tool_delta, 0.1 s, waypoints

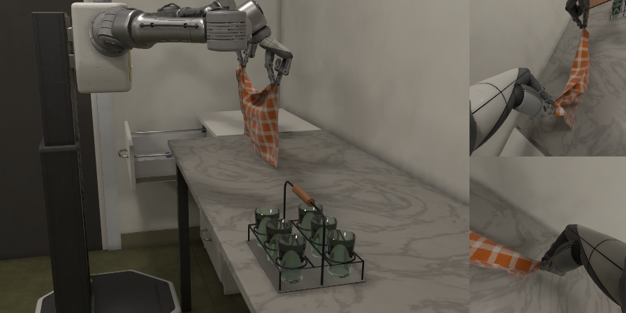R 136 213 1707, -7 100 -2, 99 7 14, 0, tips 17 41 135, 20 55 136, 7 49 68, -11 47 60. L 36 185 2055, -6 100 -1, -88 -5 48, 0, tips 17 -41 135, 22 -54 136, 7 -48 68, -11 -46 60. Base. Camera 1319, 0 26 96, 100 0 0

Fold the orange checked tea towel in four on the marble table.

R472486470501500495500t502519493i501484494m500499501r500499500 L516502472499501500500t502483494i499514494m500500500r500501501 B500500500
